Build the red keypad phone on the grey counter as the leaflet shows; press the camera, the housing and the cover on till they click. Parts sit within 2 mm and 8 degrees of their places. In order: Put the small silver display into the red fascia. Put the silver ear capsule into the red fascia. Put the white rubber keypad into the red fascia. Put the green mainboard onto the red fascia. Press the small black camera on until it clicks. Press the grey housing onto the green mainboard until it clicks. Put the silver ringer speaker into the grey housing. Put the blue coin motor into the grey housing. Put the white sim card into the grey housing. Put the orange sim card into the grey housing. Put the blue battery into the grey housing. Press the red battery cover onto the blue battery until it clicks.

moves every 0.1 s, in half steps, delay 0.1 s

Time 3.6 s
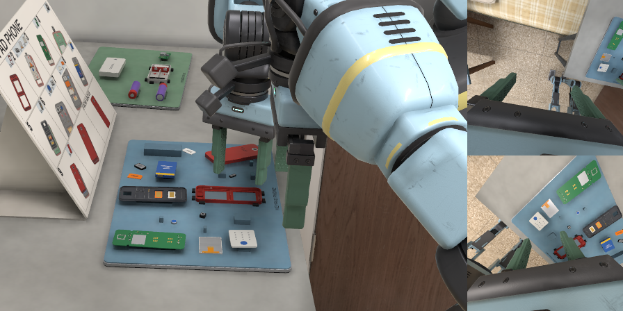C527 R510641507500600499417500556058e515576584 L523602431501600500497500600110e561580373

R485558484498580502500e493516478
R483556483500578500500e493514474
R483552483500576500500e493516474
R484546486500568500500e495516482
R490538490500552500500
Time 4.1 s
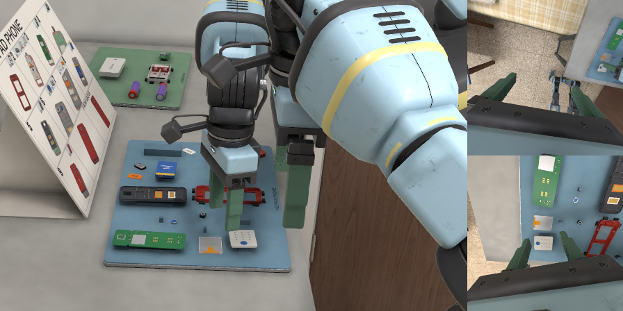C527 R505656503499600499475501597058e513581578 L523602431501600500497500600110e561580373

R492526494500538500500
R496514496498522500500
R498508498500510500500
R498504500
hold
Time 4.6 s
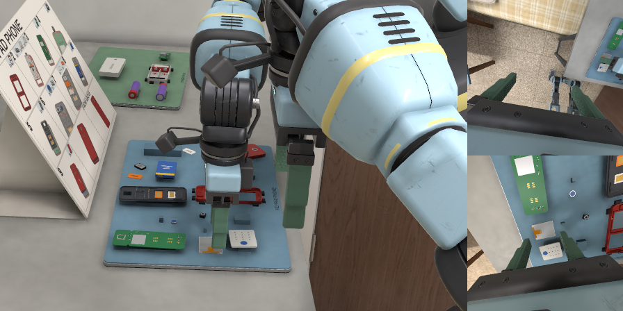C527 R504660502499600499495501600058e513583576 L523602431501600500497500600110e561580373

hold
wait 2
R498510500500500500497
R498520500500500498496
R498522500
R500516500
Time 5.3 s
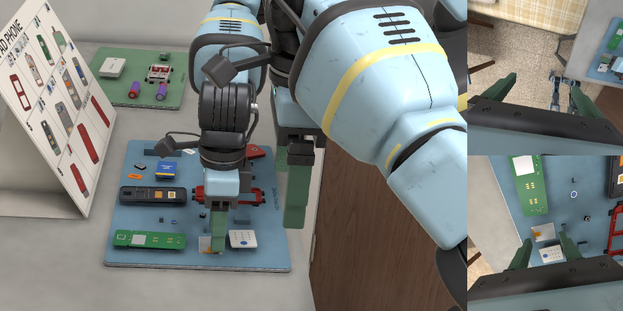C527 R504663502500600499494501600054e512585576 L523602431501600500497500600110e561580373

R500510500
R500506500
hold
hold
R500500500500500500497
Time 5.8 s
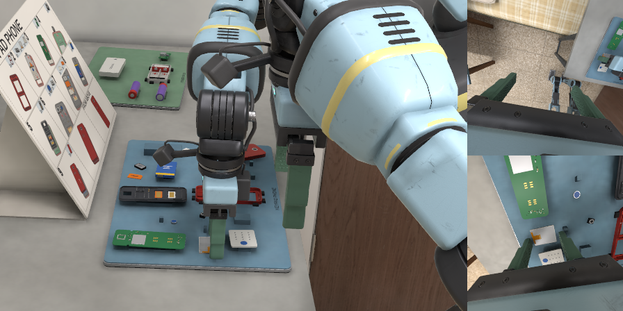C527 R504665502500600499494501600054e512586575 L523602431501600500497500600110e561580373

R500500500500500500496
R500500500500500500497
hold
R500500500500500500497
hold
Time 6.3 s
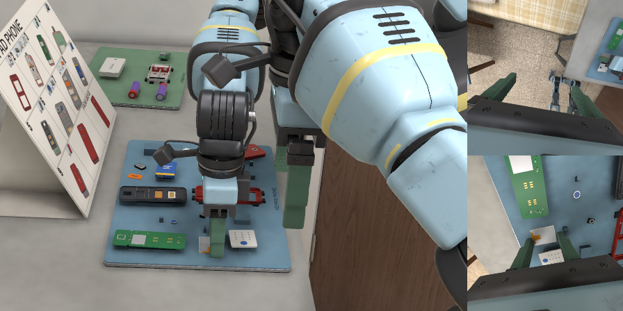C527 R504665502500600499494501600045e512586575 L523602431501600500497500600110e561580373

R500500500500500500497
hold
hold
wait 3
R500496500
R500492500
